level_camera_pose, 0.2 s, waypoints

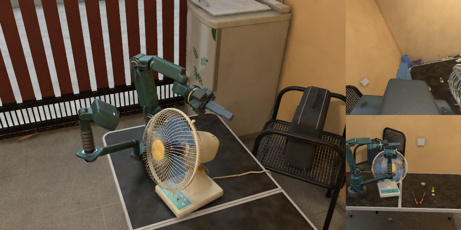R 172 567 861, 64 2 -76, -68 48 -55, 0. Camera 947, 0 55 84, 100 0 0
R543642465564502424432548445000

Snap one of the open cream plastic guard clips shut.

R536637459537500407423557469001
